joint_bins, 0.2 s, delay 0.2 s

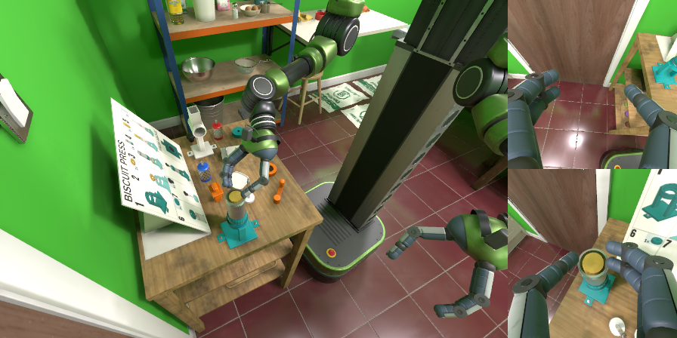R joints -13 1 85 61 -57 38, 597 3 217, 76 31 -57, 38 -92 0, 33, tips 0 -26 145, 12 24 147, -12 25 147. L joints 51 -14 105 63 -102 19, 437 354 243, 81 -9 -57, -11 -99 0, 82, tips 0 50 146, 12 -49 147, -12 -49 147. Torso joints 817. Base. Camera 743 302 662, -36 -55 -76, -85 53 1

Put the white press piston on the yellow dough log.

130 101 132 161 156 80 91 128 127 128 128 129 128 128 129 128 128 128 128 128 128 128 167 128 128 128 128 128 128 128 128 128 128 128 128 128
